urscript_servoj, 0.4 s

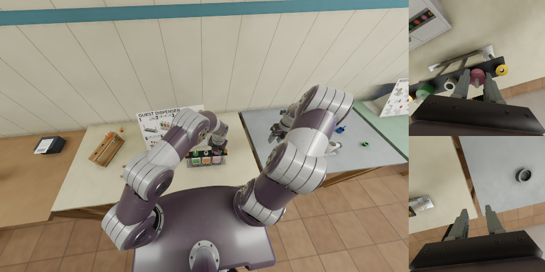R joints 41 20 37 84 0 40 145, 368 -456 1068, 0 1 -100, -10 -99 -1, 38. L joints -45 47 22 76 0 35 -168, 389 -138 980, 0 0 -100, -53 -85 0, 32. Torso joints 845. Base. Camera 13 -13 1710, 56 -8 -82, -14 -99 0
servoj([0.7144, 0.3434, 0.6379, 1.4603, 0.0047, 0.7030, 2.5279]) # right
rq_move(151) # right
servoj([-0.7797, 0.8129, 0.3789, 1.3313, 0.0059, 0.6161, -2.9284]) # left
rq_move(168) # left
set_torso([0.845])
set_base([0.000, 0.000, 0.0000])

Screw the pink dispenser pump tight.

servoj([-0.7807, 0.8114, 0.3797, 1.3332, 0.0058, 0.6163, -2.9273]) # left
rq_move(130) # left
set_base([0.000, 0.000, -0.0001])
